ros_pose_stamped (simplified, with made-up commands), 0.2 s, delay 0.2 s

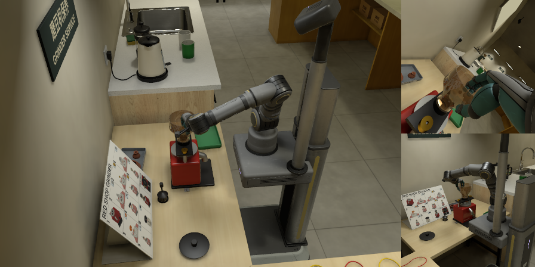R 403 61 320, 8 -33 -94, 16 -93 34, 29, tips 13 19 104, 20 60 105, 5 60 105. Base. Camera 433 1270 1252, -6 -78 -62, -100 8 -1
pose: {position: {x: 0.4030, y: 0.0605, z: 0.3203}, orientation: {x: 0.981, y: 0.087, z: 0.025, w: 0.173}}
gripper: {position: 0.0286}
thumb: {thumb_x: 0.0125, thumb_y: 0.0188, thumb_z: 0.1044}
index: {index_x: 0.0201, index_y: 0.0599, index_z: 0.1054}
middle: {middle_x: 0.0054, middle_y: 0.0601, middle_z: 0.1051}
base: {forward: 0.0000, left: 0.0000, turn_left: 0.000}

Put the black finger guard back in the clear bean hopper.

pose: {position: {x: 0.4036, y: 0.0614, z: 0.3800}, orientation: {x: 0.981, y: 0.092, z: 0.024, w: 0.170}}
gripper: {position: 0.0337}
thumb: {thumb_x: 0.0126, thumb_y: 0.0162, thumb_z: 0.1044}
index: {index_x: 0.0201, index_y: 0.0624, index_z: 0.1053}
middle: {middle_x: 0.0055, middle_y: 0.0626, middle_z: 0.1050}
base: {forward: 0.0002, left: -0.0001, turn_left: 0.000}
